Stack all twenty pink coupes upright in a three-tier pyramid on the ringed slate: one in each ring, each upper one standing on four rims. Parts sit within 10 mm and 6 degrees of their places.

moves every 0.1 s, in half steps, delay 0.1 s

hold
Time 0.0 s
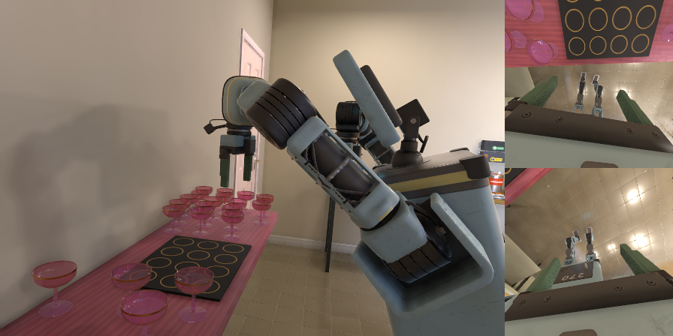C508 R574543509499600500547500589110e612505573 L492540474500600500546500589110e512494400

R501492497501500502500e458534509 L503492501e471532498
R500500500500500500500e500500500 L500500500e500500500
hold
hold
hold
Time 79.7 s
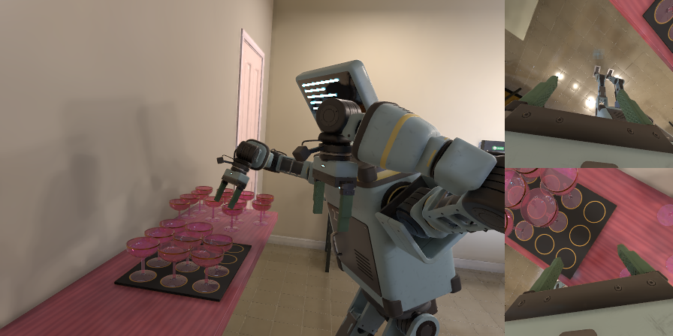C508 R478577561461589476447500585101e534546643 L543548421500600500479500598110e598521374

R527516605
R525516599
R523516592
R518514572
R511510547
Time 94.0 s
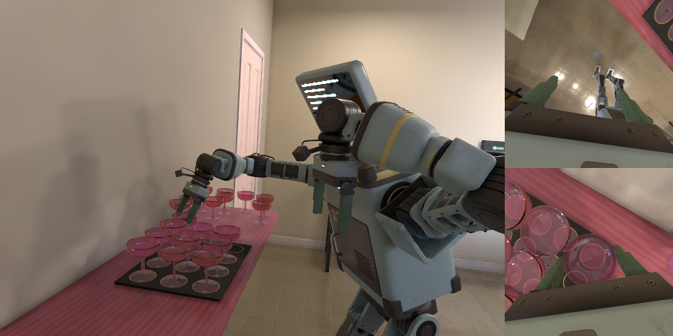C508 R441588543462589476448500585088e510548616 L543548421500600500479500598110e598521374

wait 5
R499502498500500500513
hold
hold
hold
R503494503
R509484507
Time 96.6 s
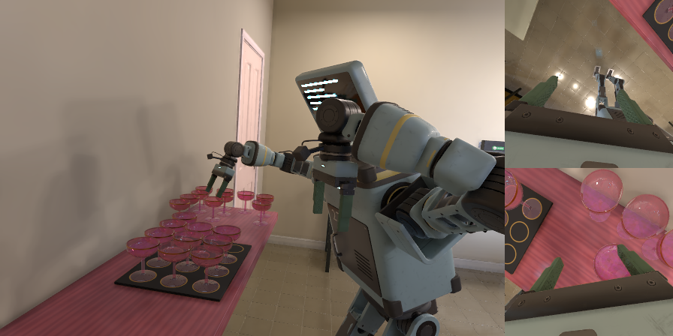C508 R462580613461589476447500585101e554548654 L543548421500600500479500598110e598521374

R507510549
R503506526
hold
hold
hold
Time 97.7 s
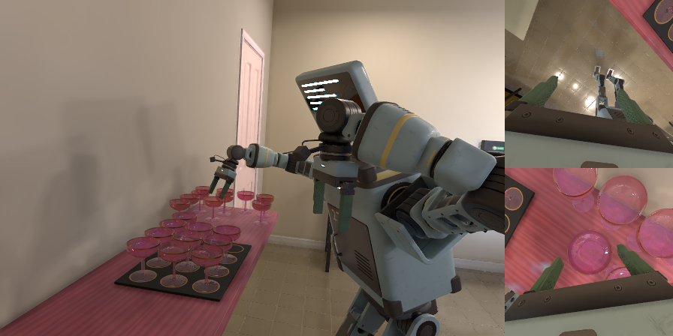C508 R462586622461589477448500585101e555548654 L543548421500600500479500598110e598521374

R491524493
R494514496500500500481
R497506499
R499504498
hold
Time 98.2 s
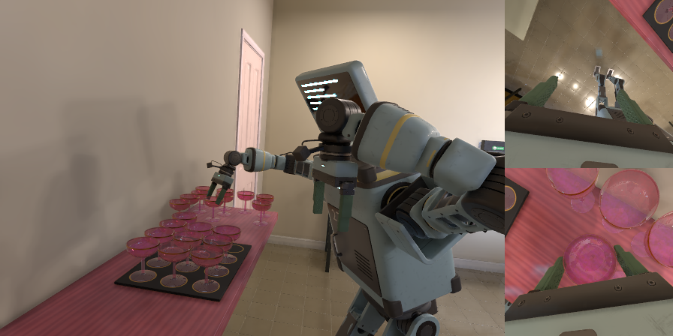C508 R460590620461589477448500585087e554549654 L543548421500600500479500598110e598521374

hold
R500502500500500500494
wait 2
R499492498
R501478496
R502458482
R505446466
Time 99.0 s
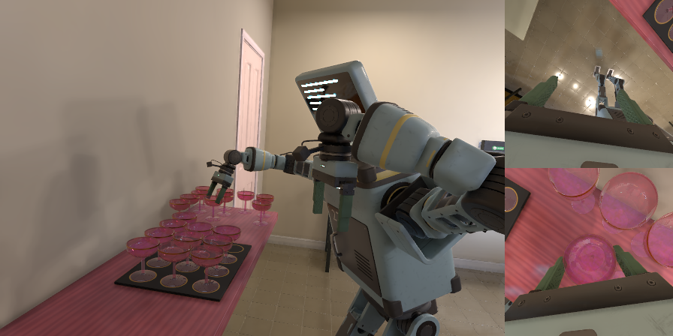C508 R460587619461589477448500585087e553548653 L543548421500600500479500598110e598521374

R509448443
R512458421
R513470408e471488489
R514480403
R513486402
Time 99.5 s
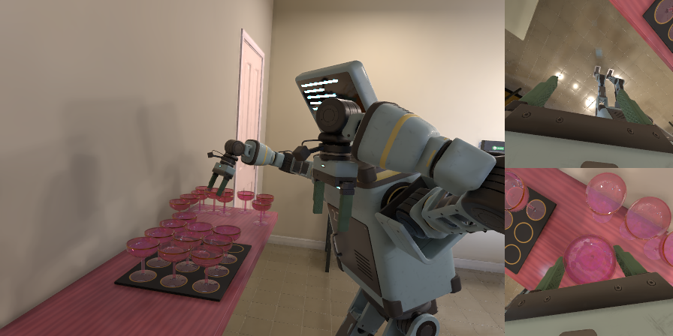C508 R463576600461589477448500585087e546546650 L543548421500600500479500598110e598521374

R515496401
R513502400
R510506399
R506510400
R503514401e440494452
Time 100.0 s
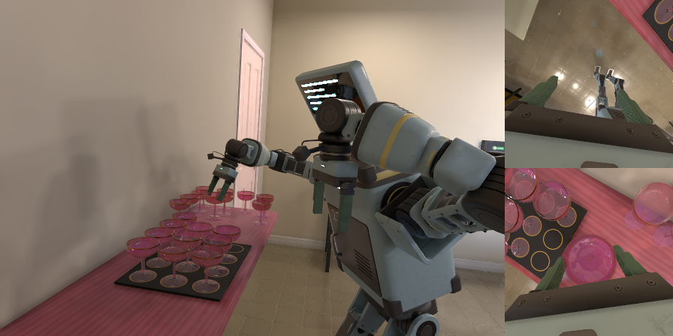C508 R466576572461589476448500585087e531545641 L543548421500600500479500598110e598521374

R503518401e440496447
R503518401e440496441
R502518410e448498444
R501512425
R500510447
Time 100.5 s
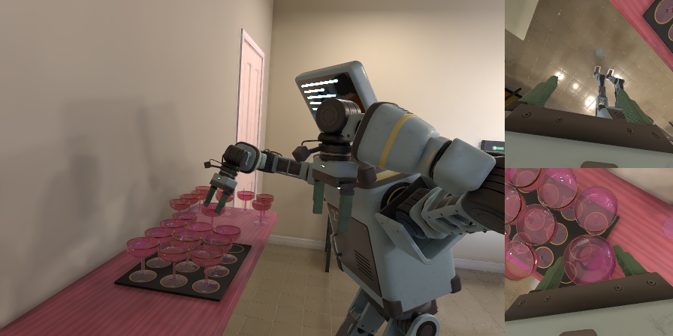C508 R466581545462589476448500585087e516545626 L543548421500600500479500598110e598521374

R501508468
R502502487
hold
hold
R500500500
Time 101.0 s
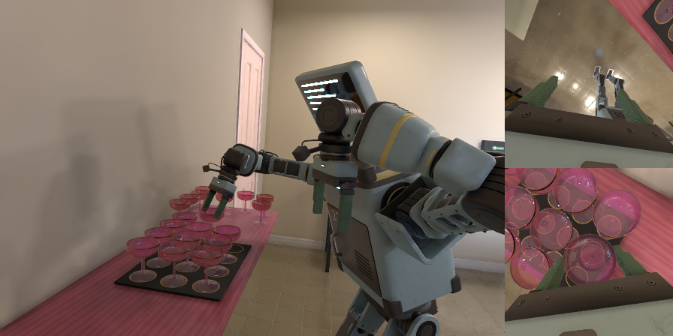C508 R466582539462589476448500585087e514545623 L543548421500600500479500598110e598521374

hold
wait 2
R494512496
R489526493
R492528495
R494522496
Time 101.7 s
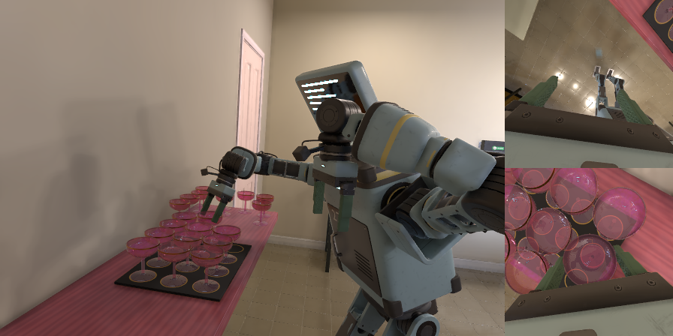C508 R464586538462589476447500585087e513547622 L543548421500600500479500598110e598521374

R497516499
R500508500
R500502500
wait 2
R500504500501500502514
hold
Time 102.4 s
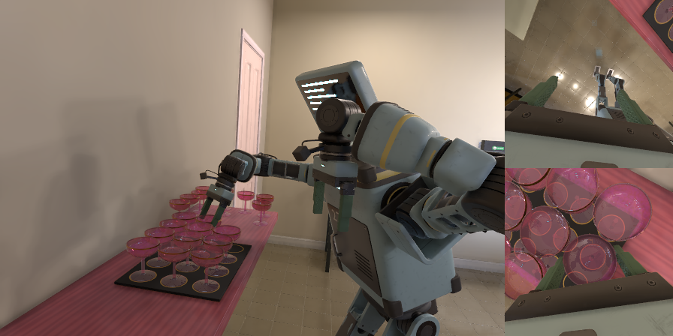C508 R464589538462589476448500585087e513548621 L543548421500600500479500598110e598521374

R500502500500500500500
hold
R503492503
R509482507
R522470520
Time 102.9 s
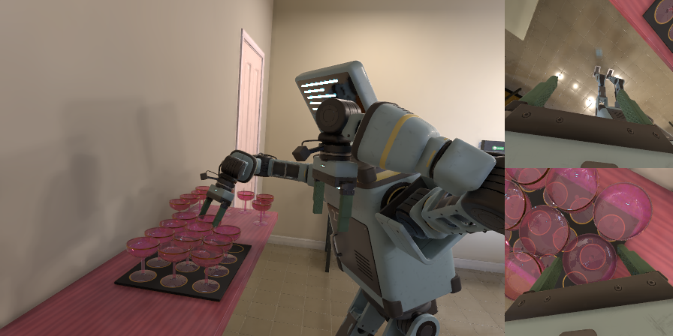C508 R464588538461589476448500585101e514548622 L543548421500600500479500598110e598521374

R537456538
R551456558500496500500e545480554
R561466576500492500500e566484572
R565478585499490498500
R564486588499486498500
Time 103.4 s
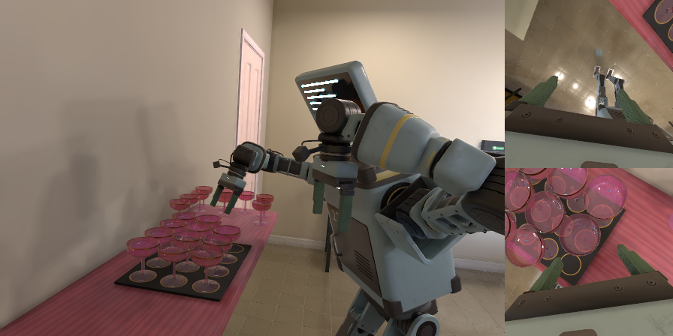C508 R477578553462589474444500583101e529544639 L543548421499600500479500598110e598521374

R561494591501484497500
R557494594502482499500
R556498595500480500500
R556500597499480498500
R554504595499482498500
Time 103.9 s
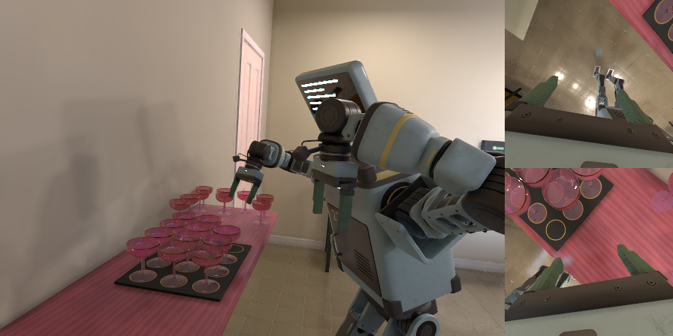C508 R494576578466589469431500573101e561547656 L543548421500600500479500598110e598521374

R554508595501484497500
R556512595501486497500e617516511
R556516595500488500500e613520500
R552518590500492500500e604522494
R547516583
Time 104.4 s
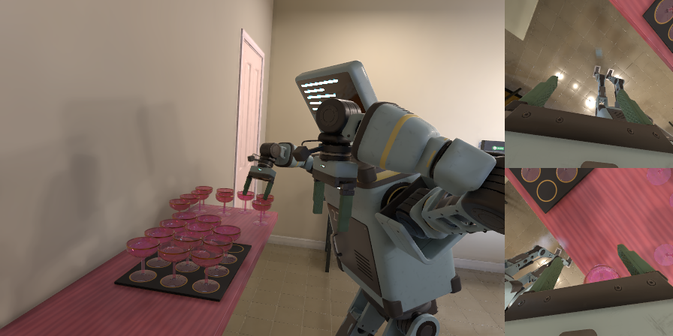C508 R509579605471589464422500563101e593552658 L543548421499600500479500598110e598521374

R536514566500498500500
R526510544
R513504523
R503502509502500499500
hold
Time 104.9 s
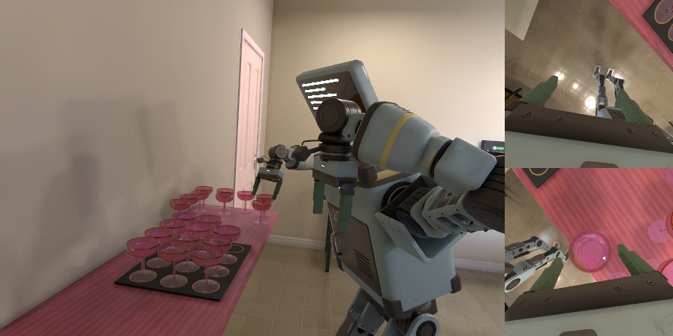C508 R517582618471589464422500562101e604553656 L543548421500600500479500598110e598521374

hold
hold
hold
R495516493
R491530488
R491534486
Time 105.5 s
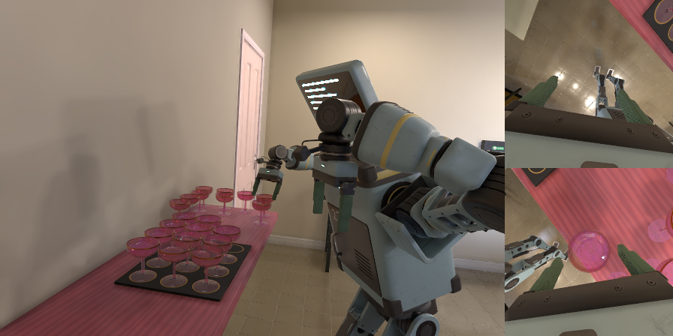C508 R517585617472589464422500562101e604553656 L543548421500600500479500598110e598521374

R491532486e494506502
R494524489
R496514495500500500481
R497508497
hold
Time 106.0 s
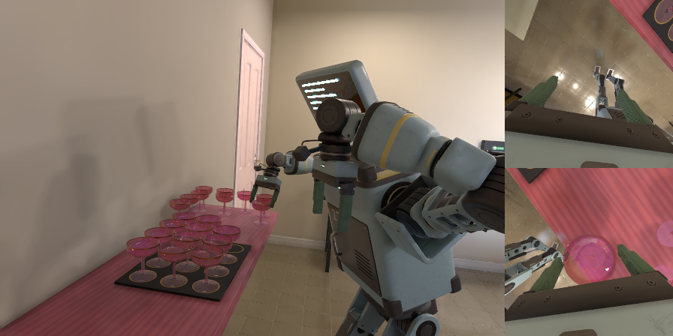C508 R515591614472589464422500562089e602553656 L543548421500600500479500598110e598521374

hold
hold
R500502500500500500493
R500502500500500500504
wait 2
R499490498
R496476495
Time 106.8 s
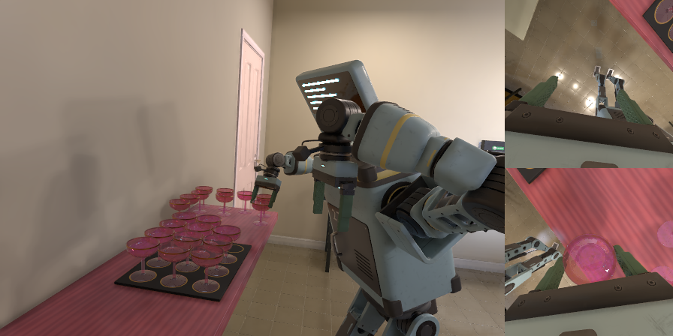C508 R515591614472589464422500562088e602553656 L543548421500600500479500598110e598521374

R489458483
R481444466500502500500
R470448445500506500500
R458458426500508500500
R452472413500512500500
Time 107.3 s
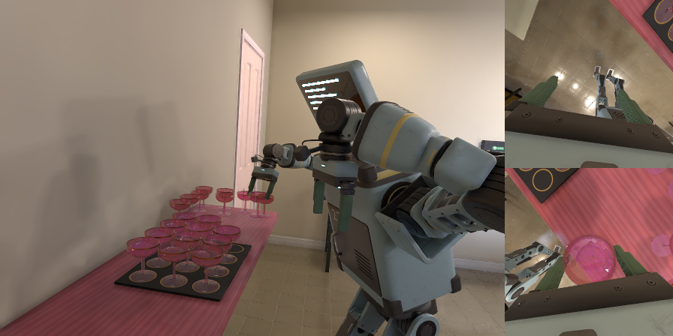C508 R508578602471589466424500565088e587550658 L543548421499600500479500598110e598521374

R450482408501514502500
R451488407501516502500
R455492406500518500500
R463500403498520501500
R470506400499520503500
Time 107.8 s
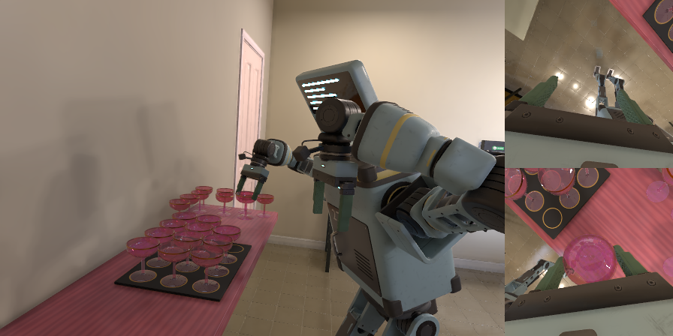C508 R495575576466589471435500576088e554546654 L543548421500600500479500598110e598521374

R478510399501518502500e387490447
R487516398500516500500e392488437
R489518398498514501500e400488430
R491520399498510501500
R492518407500506500500
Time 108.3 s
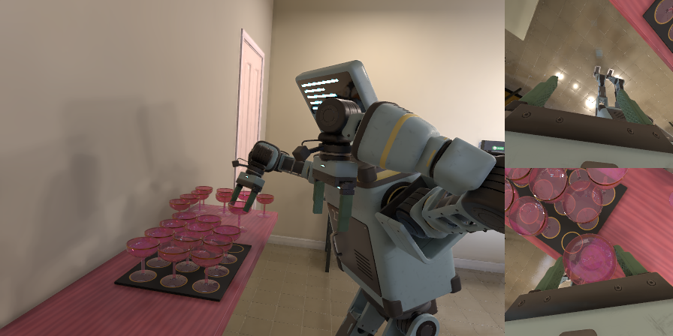C508 R490580548461589476446500584088e525544635 L543548421500600500479500598110e598521374

R492516420
R494510443
R498506465
R499502485
R501500496
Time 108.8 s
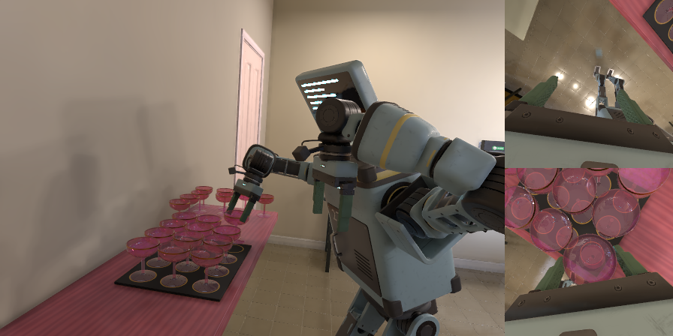C508 R489582534461589476447500585088e514544622 L543548421500600500479500598110e598521374

hold
hold
hold
R496512499498500501500
R492526495
R494528494497500499500
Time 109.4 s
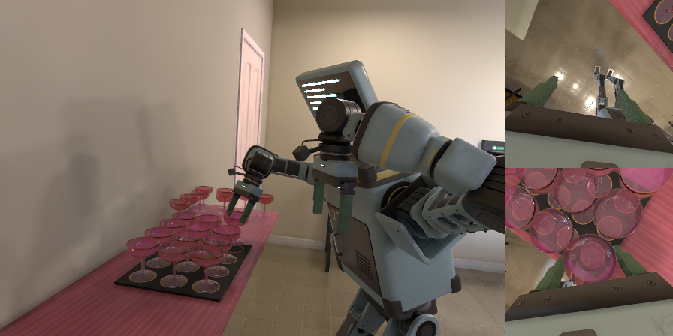C508 R488585533461589476447500585088e514546622 L543548421500600500479500598110e598521374

R496522495
R497516499
R500508500
hold
hold
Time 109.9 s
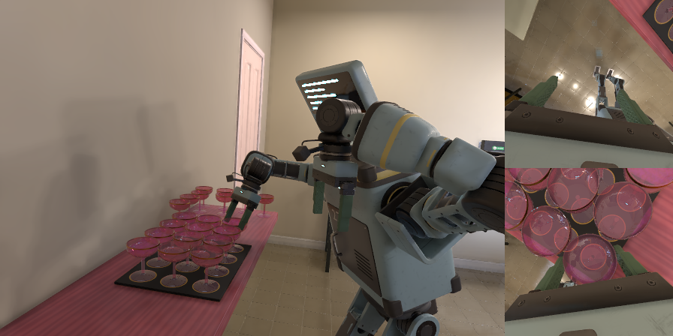C508 R487589533461589475447501585088e514548622 L543548421499600500479500598110e598521374

R500502500500500500513
hold
hold
hold
R503494503
R506484506
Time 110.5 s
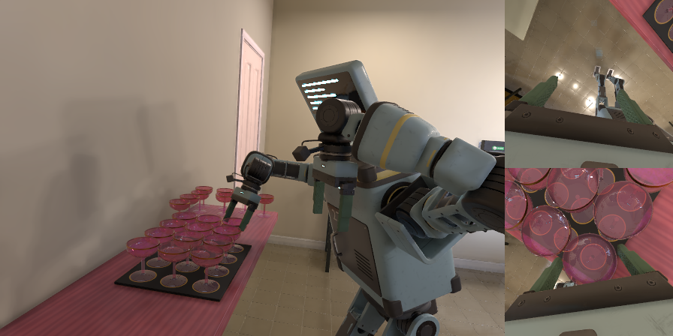C508 R487589533461589475447501585101e514548622 L543548421500600500479500598110e598521374

R512468517
R517454534
R515452558e542476553
R510462579e561486569
R502472595500498500500e579496578
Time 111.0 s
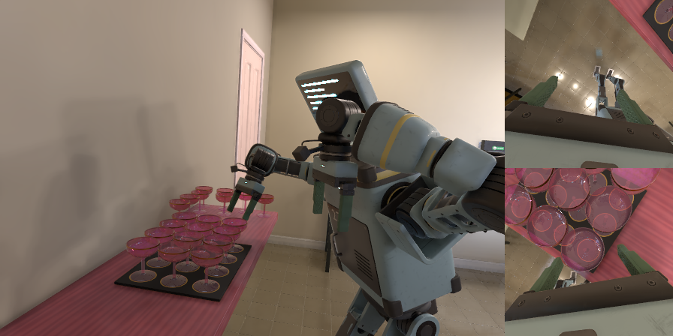C508 R491579543461589475447501585101e523544634 L543548421500600500479500598110e598521374

R498480605502496499500
R493488609502496499500
R490494608499496498500
R486498607499494498500
R481502607502494499500
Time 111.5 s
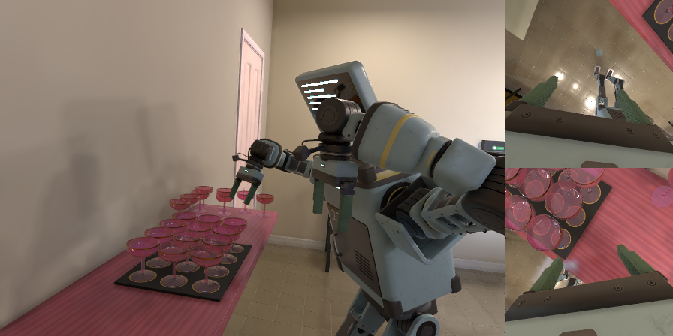C508 R490575572463589473444502583101e550546652 L543548421499600500479500598110e598521374

R479508606502494499500
R477510606503494501500
R477512606503494501500
R476512604500494500500
R476512604500496500500
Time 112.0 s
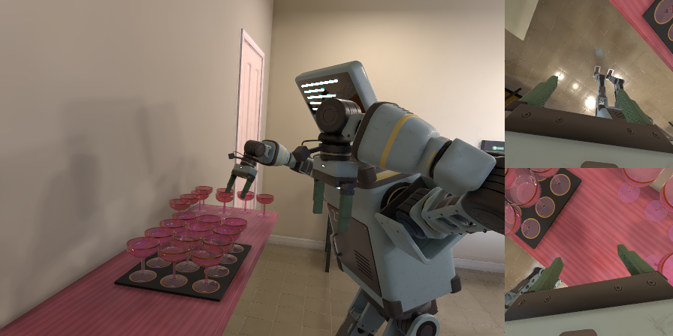C508 R484577602464589472439501580101e567547657 L543548421499600500479500598110e598521374

R476512604502496499500
R477512606502496499500e512508504
R477512606
R475510601
R478512593
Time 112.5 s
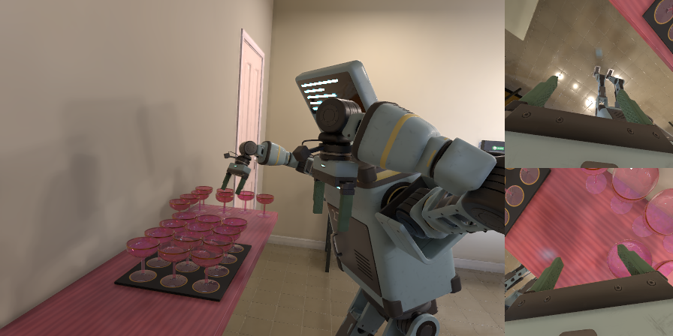C508 R478580631465589471437501578101e570548658 L543548421499600500479500598110e598521374

R483508572
R488506549
R492504526
R497500510
hold
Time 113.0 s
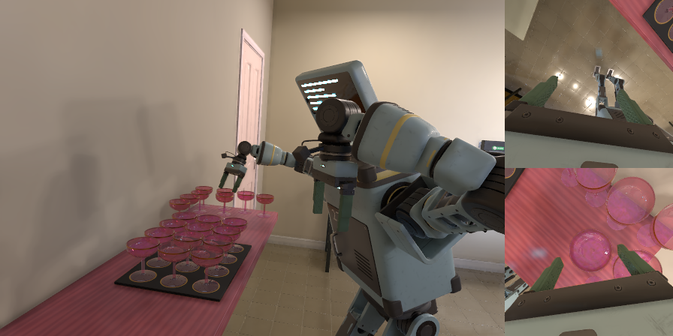C508 R474582646465589471437500578101e568548657 L543548421500600500479500598110e598521374

hold
hold
hold
R496516495
R490530491500498500500
R487534488
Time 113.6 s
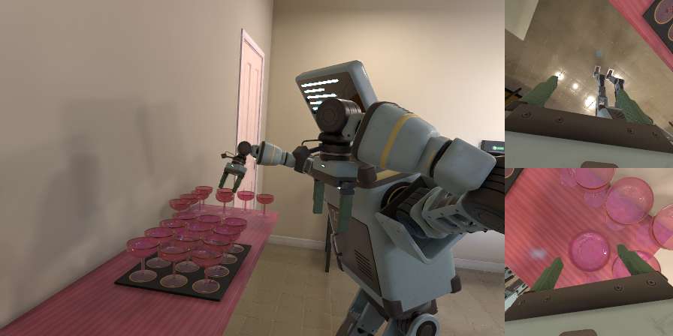C508 R474584646465589472437500578101e568548657 L543548421499600500479500598110e598521374

R486532490
R491524493
R496514495500500500481
R499506496
R499502498
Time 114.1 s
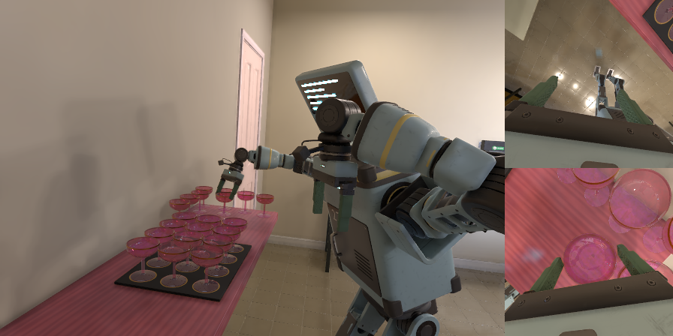C508 R471591644465589471436500577089e566548657 L543548421500600500479500598110e598521374

hold
hold
R499488498500500500492
R497472492
R493450475
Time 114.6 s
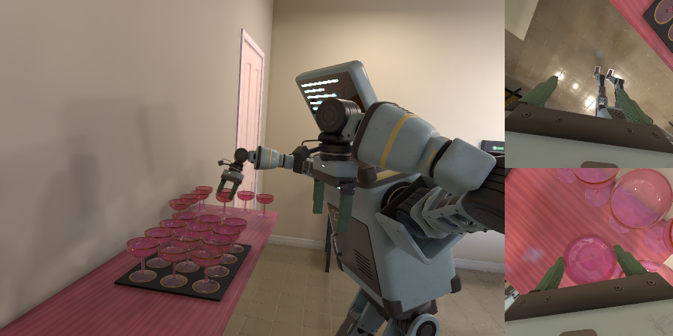C508 R471589643465589471436500577088e566548657 L543548421500600500479500598110e598521374

R492436454
R487436430
R485444412500502500500
R481454401
R480462399
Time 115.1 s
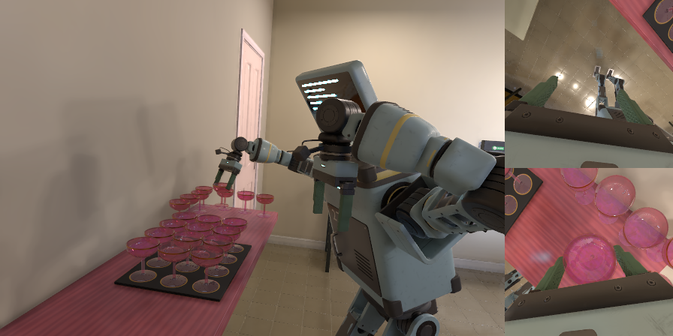C508 R468573626465589472437500578088e557547655 L543548421500600500479500598110e598521374

R482466396500502500500
R482468396e446486479
R482470396498502501500
R482470396499504503500
R481478394500504500500
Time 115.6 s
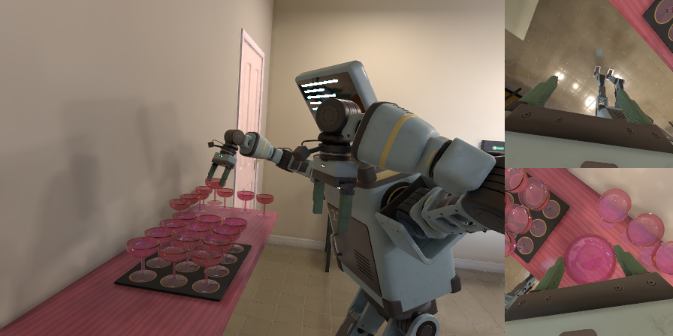C508 R462564597464589472439500579088e541543647 L543548421500600500479500598110e598521374

R481478394500504500500
R481480394500504500500
R481482394501504502500
R480486392501504502500e439476437
R480488392498504501500e441476432
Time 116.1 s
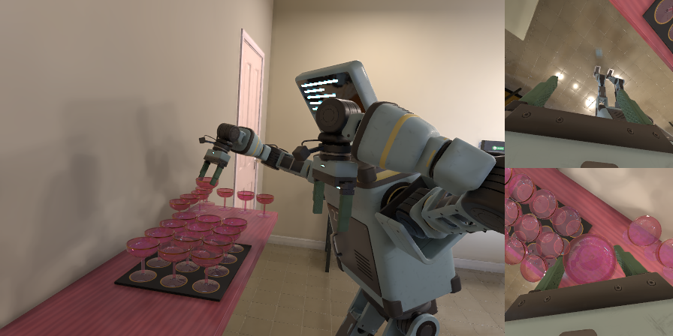C508 R456559567463589474442500582088e522538632 L543548421500600500479500598110e598521374

R481492394498504501500e444482427
R481500394500504500500e449482423
R480496392501504502500
R480498392
R480500392500504500500
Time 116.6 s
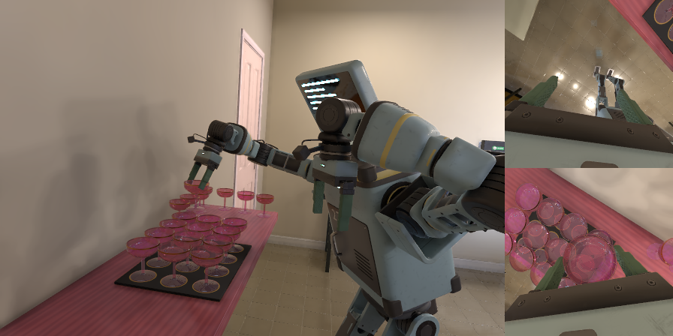C508 R450557537462589475445500584088e508534609 L543548421500600500479500598110e598521374

R480496392
R480496392
R480498392499502503500e483482400
R480498392
R479496395
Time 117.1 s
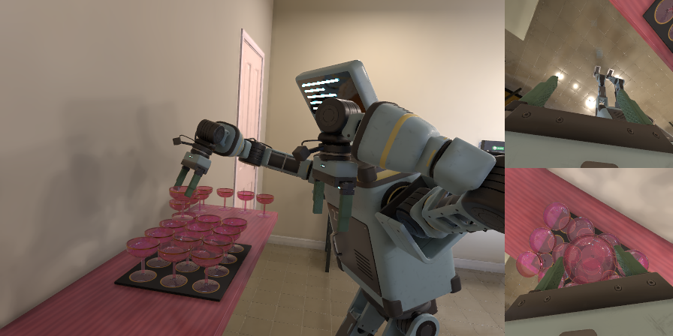C508 R444557507461589476448500585088e501530581 L543548421500600500479500598110e598521374

R481496401
R483498412
R488498436
R493498462
R495498485
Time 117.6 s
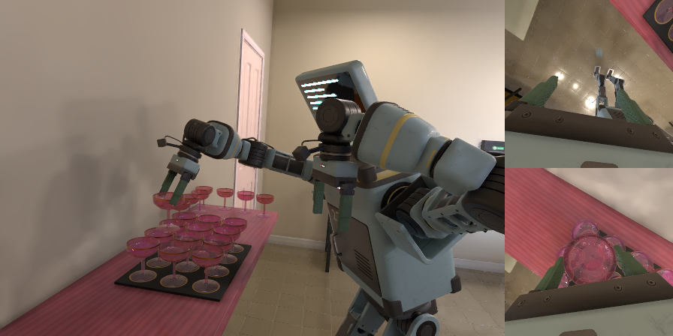C508 R440557484461589476448500585088e503529556 L543548421500600500479500598110e598521374

hold
hold
hold
hold
R503512501499500498500
